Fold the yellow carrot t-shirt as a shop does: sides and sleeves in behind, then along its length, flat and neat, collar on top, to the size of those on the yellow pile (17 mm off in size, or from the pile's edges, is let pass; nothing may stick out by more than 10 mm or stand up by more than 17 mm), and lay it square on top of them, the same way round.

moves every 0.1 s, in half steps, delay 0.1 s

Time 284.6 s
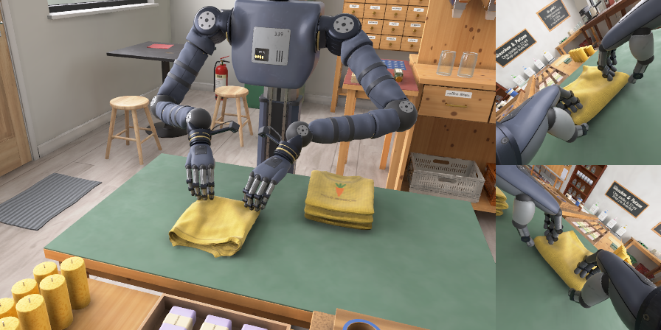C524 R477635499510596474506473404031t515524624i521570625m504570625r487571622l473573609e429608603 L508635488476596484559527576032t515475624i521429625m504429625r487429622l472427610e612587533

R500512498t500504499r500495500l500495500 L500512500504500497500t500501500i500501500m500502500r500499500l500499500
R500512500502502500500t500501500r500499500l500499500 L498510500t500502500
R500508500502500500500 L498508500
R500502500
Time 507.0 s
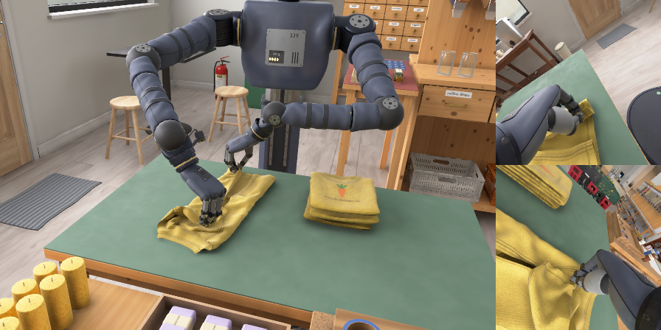C524 R480634466497600495589500454000t513552623i522552626m502547626r487547622l472549610e428556544 L497635542502600509598500480000t516453620i516441626m504445624r488448622l473446610e599583525

R496484502 L496490500
R496490502m503490494 L498494500
Rt502491502i498499499m502503499r500504500l500503500
Rt502490502l500504500
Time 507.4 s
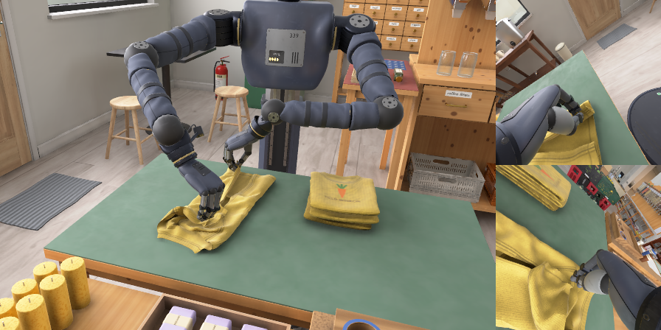C524 R479631467497600495589500454000t513553622i523551626m503547626r487547622l472549610e427554544 L497634543502600508598500480000t516453620i516441626m504445624r488448622l473446610e598582525

Rm501502500 L500500500
Rt501504497i499490497m500498499
Rt501505497
Rt500497500i500495498m500501500
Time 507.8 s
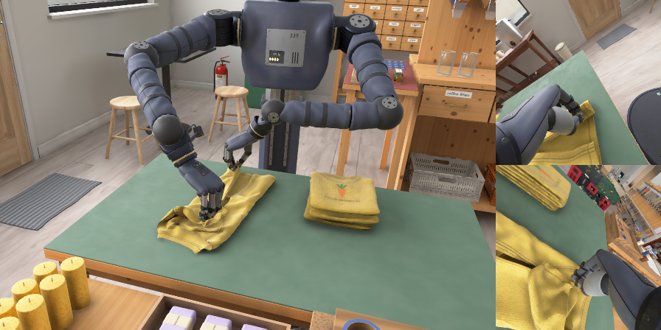C524 R479631467497600495589500454000t514551621i523554627m504548625r487551622l472553610e427554544 L497634543502600508598500480000t516453620i516441626m504445624r488448622l473446610e598582525

Rt499493501i499497499m500502501
Rt499495501i500498499
Rt499496501m499502501
R498500502t499494501i501499500m499504501r500501500l500502500
R498500504t498490502i500503501m499507502r500503500l500504500
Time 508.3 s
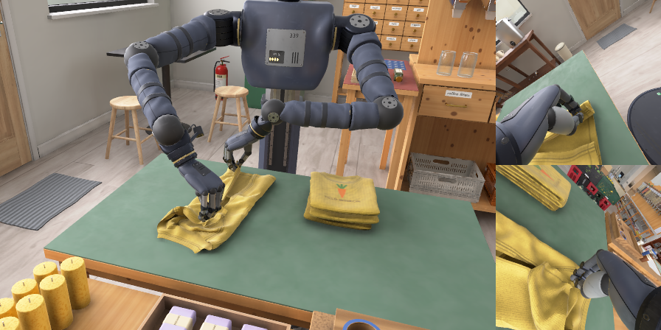C524 R479631467497600495589500454000t515549621i523553626m503548625r487551622l472553610e427554544 L497634543502600508598500480000t516453620i516441626m504445624r488448622l473446610e598582525

R497500506t498482502i500509501m499510502r500508499l500506500
R497500506t499489502i500506501m499506501r500505500
R497502504t500489501i499510500m501510500r500509500l499509500
R498502504t501497501i499507501m501504500r500503500l500504500
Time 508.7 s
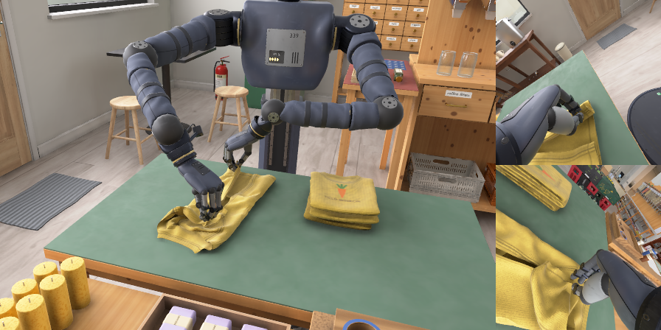C524 R478631468497600495589500454006t513535623i523556627m502556626r487557621l472558609e426554545 L497634543502600508598500480000t516453620i516441626m504445624r488448622l473446610e598582525

R498502504t501493500i499507498m501509499r500508500l500507500
R498502504t501498501i499503499m501502500r500503500l501503500
R498502504t501493501i499508499m501507500r500508500l501508500
R498502502t501497501i500504500m500503500r500503500l500504500
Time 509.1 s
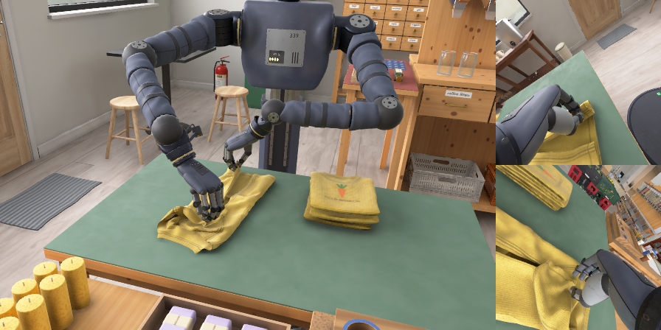C524 R478631469497600495589500454021t514528623i522564626m503565626r487564621l472566610e425554546 L497634543502600508598500480000t516453620i516441626m504445624r488448622l473446610e598582525

R496504500t500494500i500506499m500507499r500507500l500507500
R496506500t501499500i499500499m500502499r500502500l500502500
R498508502t501495500i499505499m500505500r500506500l500505500
R498510502t501497500i500503499m500503500r500503500
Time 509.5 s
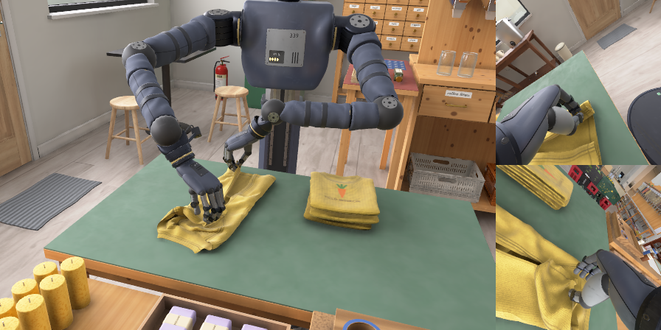C524 R477632469497600495589500454032t514523624i521570626m504570625r487571621l472573610e425555546 L497634543502600508598500480000t516453620i516441626m504445624r488448622l473446610e598582525

R498510500t500494500i500506500m500506500r500505500l500506500
R498510500m500504500
R500510500
R500510500t500499500
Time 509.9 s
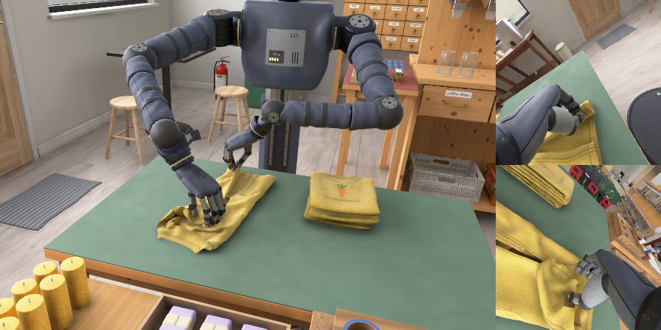C524 R477634469498600495589500454041t515519624i521575625m504575625r487575622l472578610e425556546 L497634543502600508598500480000t516453620i516441626m504445624r488448622l473446610e598582525

R500510500
R500510502
R502508502
R500508500
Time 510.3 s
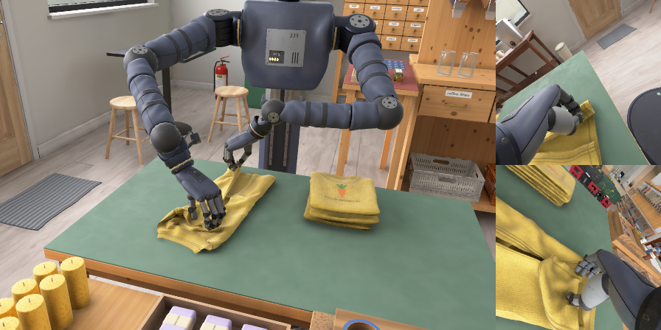C524 R476637469497600495589500454044t515517624i521576626m504576625r487576621l472579610e425558546 L497634543502600508598500480000t516453620i516441626m504445624r488448622l473446610e598582525

hold
hold
hold
R502500500t500501500i500499500r500496500l500496500
R504500498t501512498i500494499m500497499r500494500l500494500
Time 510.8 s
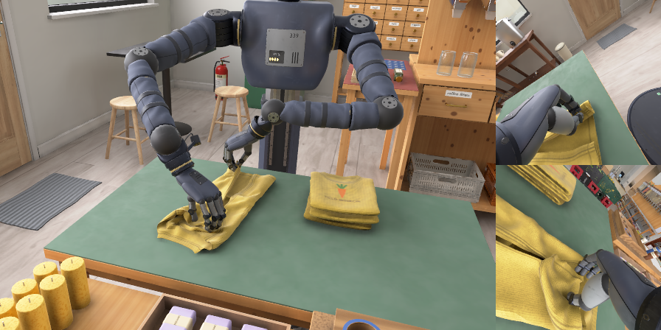C524 R477638469497600495589500454044t515517624i521576626m504576625r487576621l472579610e426559546 L497634543502600508598500480000t516453620i516441626m504445624r488448622l473446610e598582525

R504500498t502524495i500487498m500494499
R504500498t503534489i500481496m501490498l500497500
R504500498t503528490i499483496m501489498r500496500l500496500
R504500498t502518493i499488496m500490498r500494500l500493500
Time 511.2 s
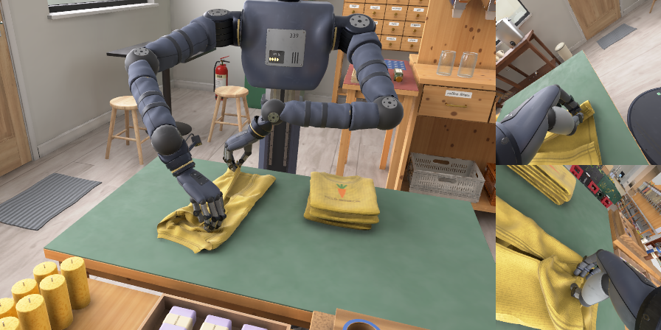C524 R477638469497600495589500454020t516534621i521567624m504572624r487571621l472573610e426559546 L497634543502600508598500480000t516453620i516441626m504445624r488448622l473446610e598582525

R506500499t501508498i500491498m500493499r500493500l500492500
R506500499t500506499i500491498r500494500l500493499
R504498498t500503499i500491498m500496500r500495500
R504498498t500503500m500496500r500495500l500496500
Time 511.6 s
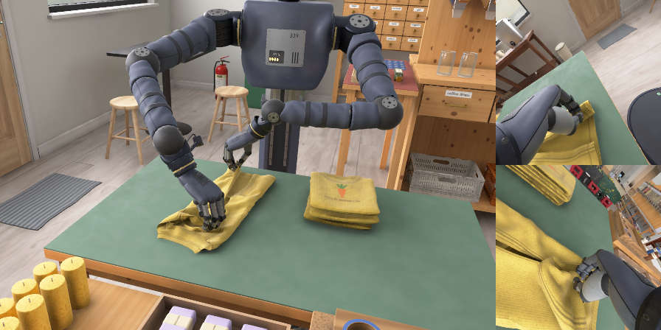C524 R478638468497600495589500454000t517547618i521561624m504563623r487563622l472564609e427559545 L497634543502600508598500480000t516453620i516441626m504445624r488448622l473446610e598582525

R506500497t500502500i500492498
Rt499501500i500493498
Rt499500501i500495499r500498500l501498500
R500500500t499497502i500497499m500499500
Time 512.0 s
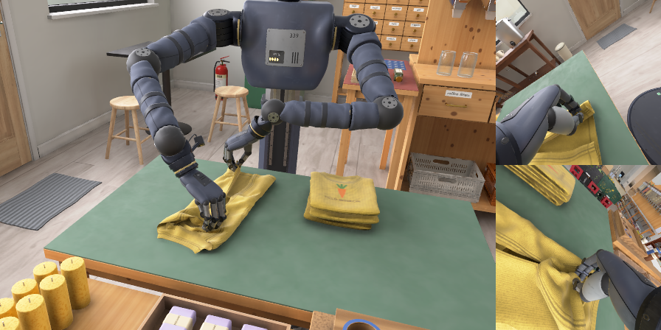C524 R479638468497600495589500454000t517545620i521559624m504561624r487558622l472561609e428559545 L497634543502600508598500480000t516453620i516441626m504445624r488448622l473446610e598582525

Rt499495502i500498500l500498500
Rt499495502i500499500r500499500
Rt499495502i500500501m500500501
Rr500499500l500499500
Rt500497501r500498500
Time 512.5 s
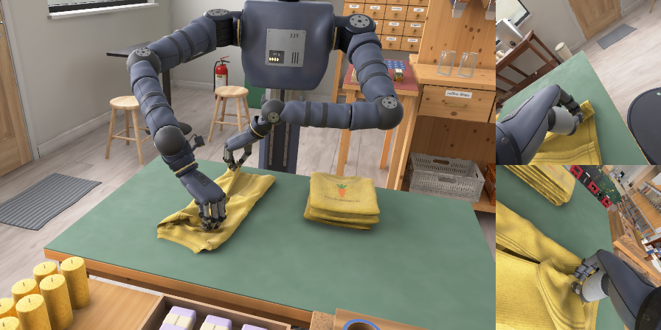C524 R479638468497600495589500454006t515539623i521558625m504560625r487556622l472558609e428559545 L497634543502600508598500480000t516453620i516441626m504445624r488448622l473446610e598582525

Rt500499501m500499500l500498500
hold
Rm500499500r500499500
R502500500m500499500
Rt500498500r500502500l500502500
R502500500t500501500r501500500l501500500
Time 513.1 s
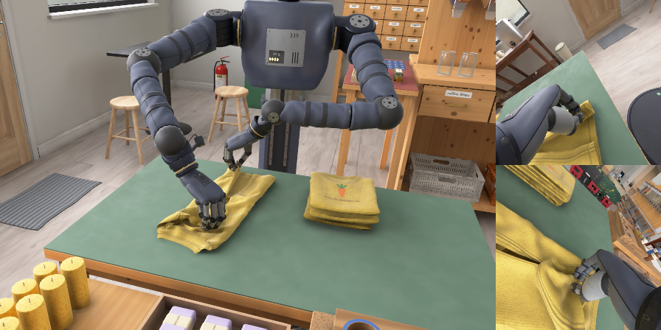C524 R479638468497600495589500454007t515537624i521558625m504559625r487554622l472556609e428559545 L497634543502600508598500480000t516453620i516441626m504445624r488448622l473446610e598582525

Rt501507498i499497499m500498499r500499500l500499500
R502500500t501513496i499494498m500497499
Rt501514495i500493498m500497499
Rt502519492i500490496m500495498
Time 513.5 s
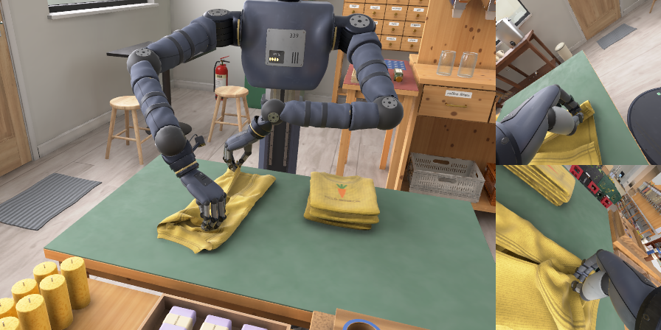C524 R480638468497600495589500454001t515541623i521556625m504558625r487554622l472556609e428559544 L497634543502600508598500480000t516453620i516441626m504445624r488448622l473446610e598582525

Rt504529485i499484493m500492496
Rt504530484i499483493m500491496
Rr500499500
Ri498482492l500499500
Rt504528484m501491496
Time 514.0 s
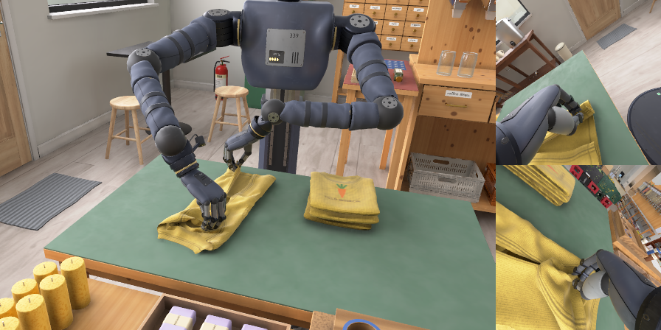C524 R480638468497600495589500454000t515545622i525556625m503557625r487553622l472555609e428559544 L497634543502600508598500480000t516453620i516441626m504445624r488448622l473446610e598582525

Rr500499500l500499500
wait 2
R498492500
R496484500m501490496
R494480501
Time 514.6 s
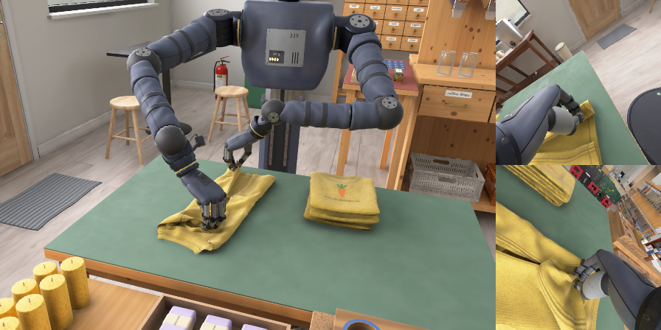C524 R479637468497600495589500454000t515545622i523556625m503558625r487552622l472554609e428559545 L497634543502600508598500480000t516453620i516441626m504445624r488448622l473446610e598582525

R494482503
R494482503l501499500e494484499
R494482501
R494480501
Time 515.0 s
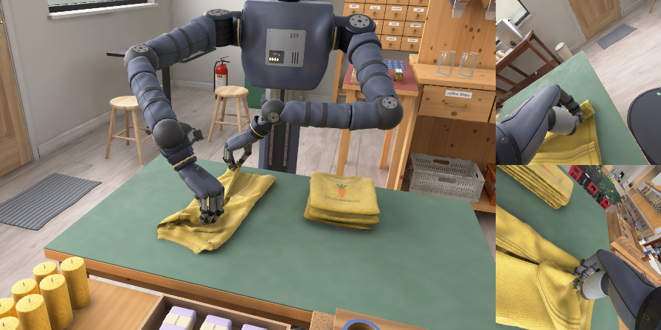C524 R478633468497600495589500454000t515545622i523556625m503557625r487552622l472554609e426556545 L497634543502600508598500480000t516453620i516441626m504445624r488448622l473446610e598582525

R496482502
hold
R500496500
hold
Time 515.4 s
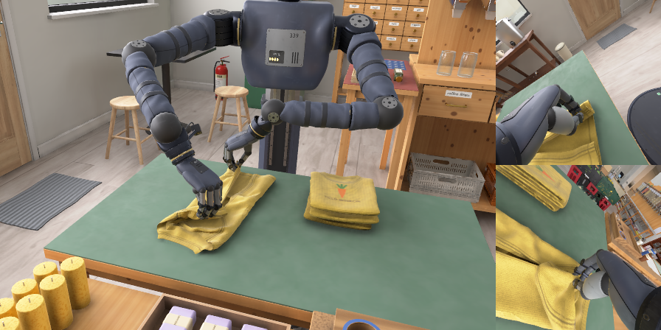C524 R477630468497600495589500454000t515545622i523556625m503557625r487552622l473553609e425554546 L497634543502600508598500480000t516453620i516441626m504445624r488448622l473446610e598582525

hold
R492484501 L496496502
R486470504 L492490503
R482464504 L490488503
R480468504 L488490503
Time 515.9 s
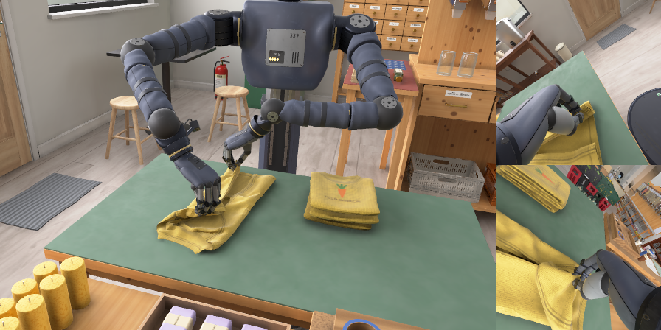C524 R476627468497600495589500454000t515545622i523556625m503557625r487552622l473553609e423552547 L496633543502600508598500480000t516453620i516441626m504445624r488448622l473446610e597582525

R478468505 L488490503
R479470507 L488490503
R479472507 L488490503
R475472507e485482512 L488490503
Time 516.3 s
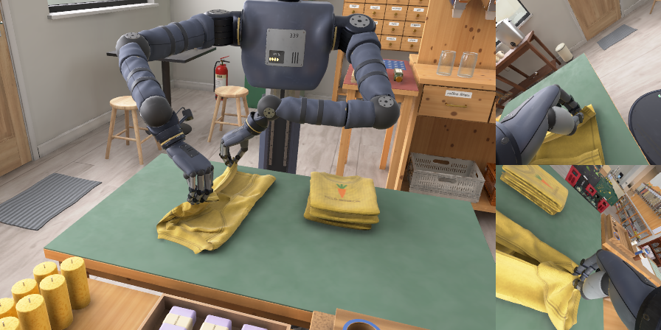C524 R471620469497600495589500454000t515545622i523556625m503557625r487552622l473553609e420549549 L493631544502600509598500480000t516453620i516441626m504445624r488448622l473446610e595582524

R475474507500502496500e484484514 L486490504
R473476509497502494500 L487490506
R469476512497502494500 L487490506
R465474514497502494500 L485490506
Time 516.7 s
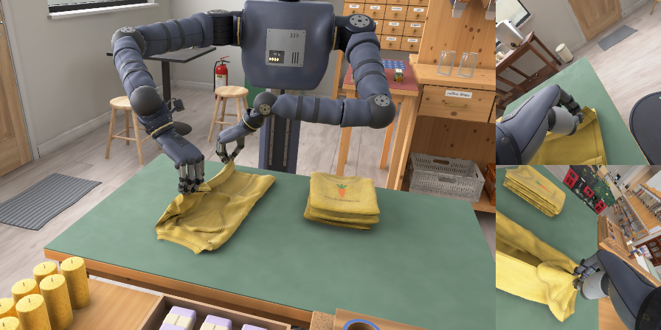C524 R466614471500600494589498454000t515545622i523556625m503557625r487552622l473553609e416546553 L491629544502600509598500480000t516453620i516441626m504445624r488448622l473446610e592581524

R465478514497502494500 L485490508
R465482514497502494500 L487492508
R465486514497502492500 L487494508
R465492514497502492500 L485496508
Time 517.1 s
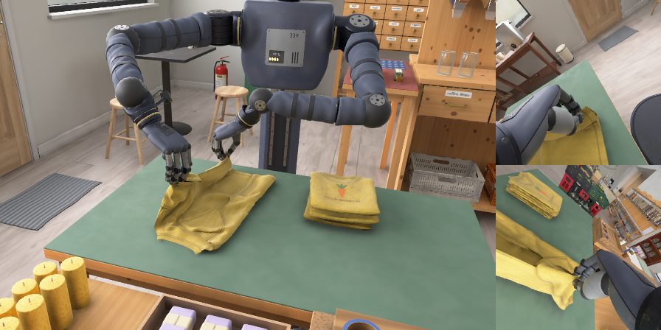C524 R458609474504600492588493452000t515545622i523556625m503557625r487552622l473553609e410546560 L487627546502600508598500480000t516453620i516441626m504445624r488448622l473446610e588581523

R465498514497502494500 L485498508
R465504514499502494500 L485502508
R465508512499502492500 L485504508
R463514514499502492500 L483506506
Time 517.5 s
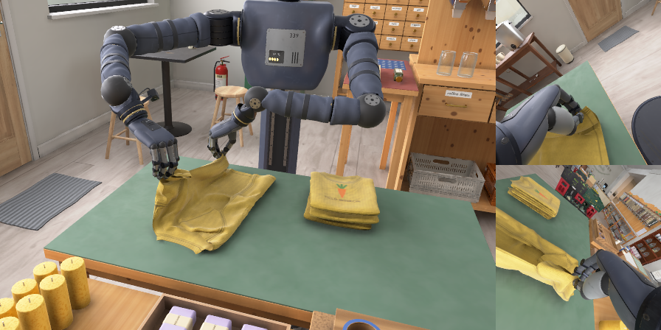C524 R452608477508599490587488451000t514545622i523556625m503557625r487552622l473553609e407547566 L484626547502600508598500480000t516453620i516441626m504445624r488448622l473446610e585581524

R463518514499502492500e490506519 L483506506
R461520515499502492500 L483508508
R463520514499500492500 L485510508
R465522514499500492500 L485508508
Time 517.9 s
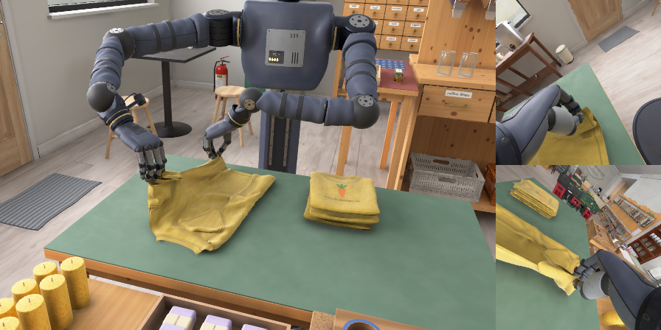C524 R443612480515598489585482450000t514545622i523556625m503558625r487552622l473553609e404550570 L480628549502600509598500480000t516453620i516441626m504445624r488448622l473446610e581582525

R467524514499502492500 L487508508
R469524514497502492500 L489510505
R471524511497500494500 L489510505
R471524511498500496500 L489508505
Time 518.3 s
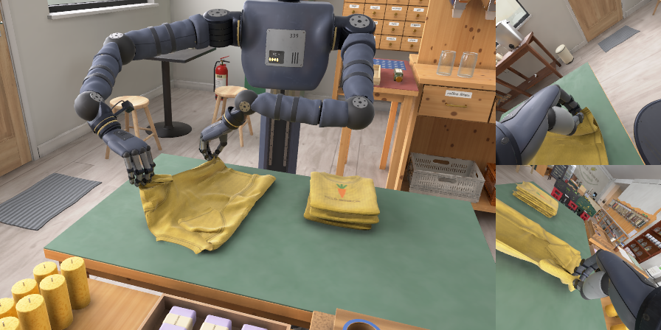C524 R436617483521597487583476450000t514545622i523556625m503558625r487552622l473553609e403554573 L477630550502600509598500480000t516453620i516441626m504445624r488448622l473446610e578583526

R473524511498500496500 L489510505
R473526511498500496500 L489510505
R477528511497500494500 L491510505
R477530511497500494500e507534507 L490510503
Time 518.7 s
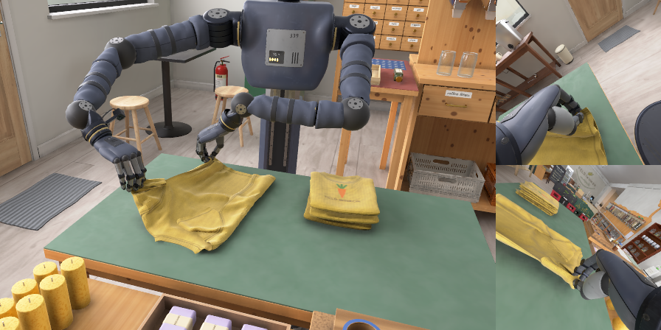C524 R431622485523596486582473450000t514545622i523556625m503558625r487552622l473553609e404557575 L475632551502600509598500480000t516453620i516441626m504445624r488448622l473446610e575584527

R477532511498500496500e509538507 L492510503
R479534511498500496500e511536505 L493510505
R481534508498500496500e512534501 L493512505
R481532510498500496500e510528499 L493512505
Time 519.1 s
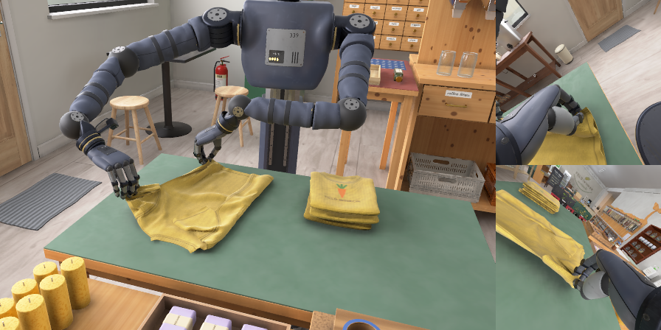C524 R425629487527595483581468451000t514545622i523556625m503558625r487552622l473553609e405564576 L473634552502600508598500480000t516453620i516441626m504445624r488448622l473446610e573585528

R489520505e508518499
Re504506500 L498502500
hold
R502498500 L502500500
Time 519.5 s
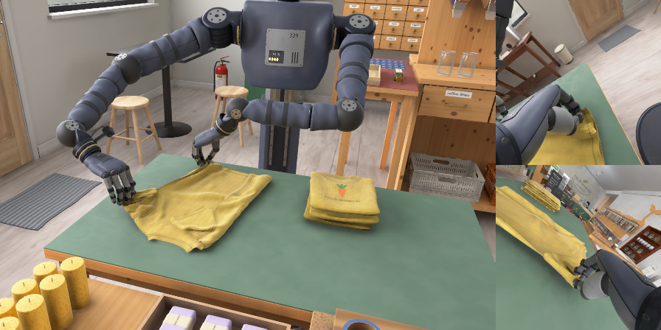C524 R423634489529594482580466451000t514545622i523556625m503558625r487552622l473553609e407569576 L471636553502600508598500480000t516453620i516441626m504445624r488448622l473446610e572586529

hold
hold
R502502498505500507500 L500502500
R504506498510500517500
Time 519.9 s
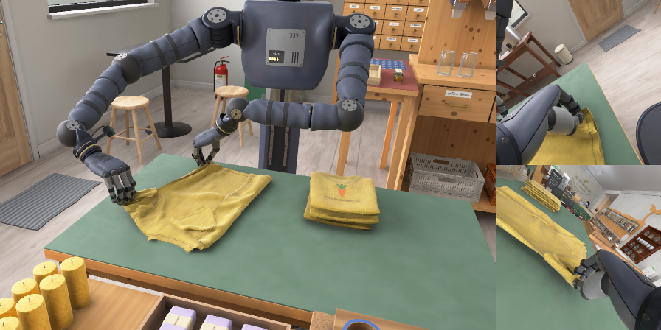C524 R423634489529594482580466451000t514545622i523556625m503558625r487552622l473553609e407569576 L472636553502600508598500480000t516453620i516441626m504445624r488448622l473446610e572586529

R506508497513500521500 L500504500
R504508498513500523500 L500504500
R504508498513500523500 L500504502
R504508498512500519500t505527485 Lt504477488
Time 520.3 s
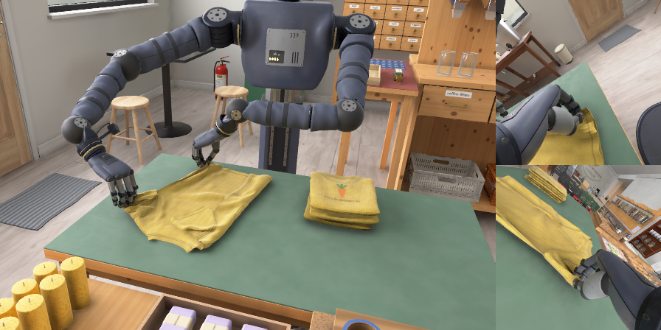C524 R423636488515598491584482449000t514545622i523556625m503558625r487552622l473553609e407566574 L471637553502600508598500480000t516453620i516441626m504445624r488448622l473446610e572586529

R500506502507500511500t504519491i497486495m501493497r500501500l499502500 L498502500t502484493i503518493m500506497r500499500l500499500
R497502504t502502499i498497498m501498499r500506500l500506500 L494500501t501501501i504508498m500499500r500493500l500495500
R493500505t501488502i498505500m501504500r500510500l500508500 L490500503t499514504i504499500m500494501r500493499l500490500
R491500505t501488502i499504500m501502500r500507500 L490500503t498515504r500492500l500492500
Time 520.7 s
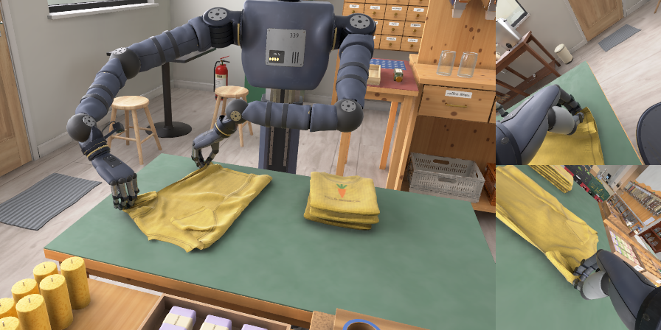C524 R423637489506600496585493448000t514544622i522556625m503558625r487554622l472556609e407564573 L471637553502600509598500480000t517453621i518440626m504445624r488446622l473445610e572586529

R491500505t500482502i499510500m500509500r500509500l500507500 L490500503t498520503i501491500m500490501r500491500l500491500
R493500505t500492501i500505500m500504500r500504500 L492500501t500507501i500496500m500497500r500496500l500497500
R495500505t500491500i500509500m500509500r500509500l500509500 L492500501t500509500i500491500m500492500r500491500l500492500
R493500505t500497500i500503500m500504500r500504500l500506500 L492500503t500501500i500498500m500498500r500497500l500497500
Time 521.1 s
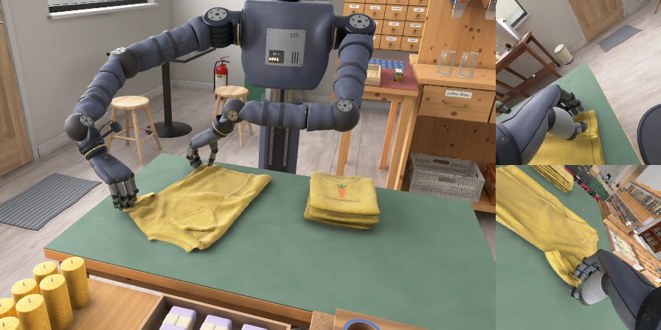C524 R421637490506600496585493448022t515528624i521565625m504565625r487565622l473565609e406564574 L469637553502600508598500480022t515472625i521436626m504435626r488436621l473434610e570586530

R493500505t500492500i500508500m500508500r500509500l500510500 L490498503t500508500i500491500m500491500r500490500l500490500
R493500505 L490498501r500493500
R495498505 L494496501
R496492502 L496492500
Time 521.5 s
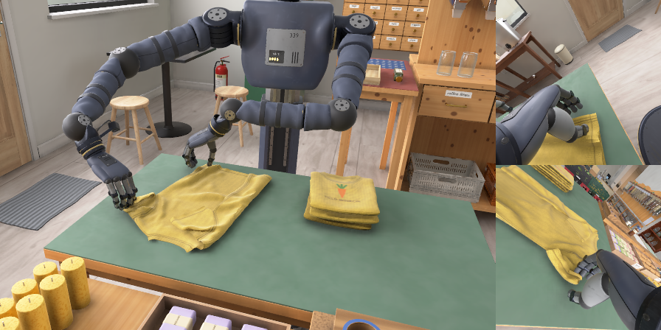C524 R419637491506600496585493448037t515521624i521573625m504573625r487574622l472575610e406564574 L467637554502600509598500480037t515479625i521427626m504427625r488427621l472425610e568586530

R498486502 L496486502
R494482501 L494482503
R492480503 L492480503
R492478503 L492480503
